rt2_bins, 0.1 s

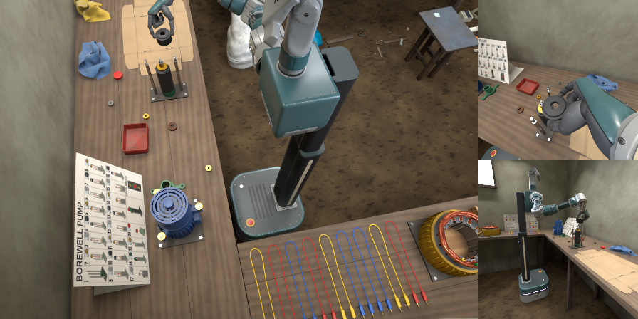R 382 -495 1085, -2 61 -80, 100 -1 -4, 35, tips 15 14 124, 16 82 125, 6 45 63, -10 43 56, -22 41 51. Base. Camera 338 542 2036, -12 -42 -90, -97 22 3

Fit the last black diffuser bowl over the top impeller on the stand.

0 137 132 125 133 126 130 202 128 128 128 128 128 128 128 128 128 128 128 128 128 128 128 128 128 128
